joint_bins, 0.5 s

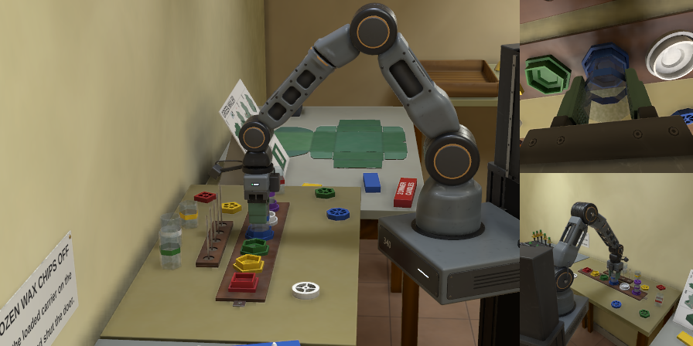R joints 26 25 113 0 42 -2, 435 -181 62, 0 1 -100, -40 -91 0, 44. Torso joints 496. Base. Camera 955 1569 758, -27 -91 -31, -95 30 -3

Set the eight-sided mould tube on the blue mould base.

128 131 128 128 124 128 153 128 128 128 128
